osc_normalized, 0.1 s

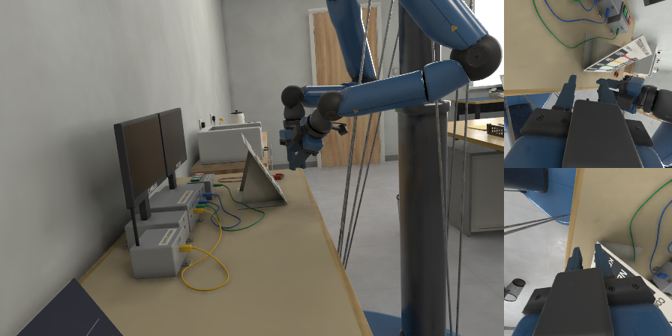R 242 -109 142, 0 0 -100, 91 43 0, 27. L 257 39 202, 42 -64 -64, 0 -71 71, 44. Base. Camera 317 1197 411, 6 -98 -20, -100 -4 -9

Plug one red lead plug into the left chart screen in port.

[0.000, 0.000, 0.000, 0.000, 0.000, 0.000, 0.43, 0.000, 0.000, 0.000, 0.000, 0.000, 0.000, 0.07, -0.012, -0.145, 0.001]
